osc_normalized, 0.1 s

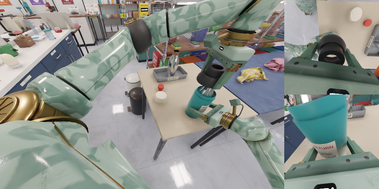R 591 49 65, 25 91 -32, 96 -26 0, 85. L 561 64 253, -1 0 -100, 71 70 -1, 85. Base. Camera 172 54 467, 51 47 -72, 68 -74 0

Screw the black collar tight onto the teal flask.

[0.000, 0.000, 0.000, 0.000, 0.000, 0.000, -0.36, 0.049, -0.024, -0.025, -0.001, -0.001, 0.136, -0.37, 0.000, 0.000, 0.000]
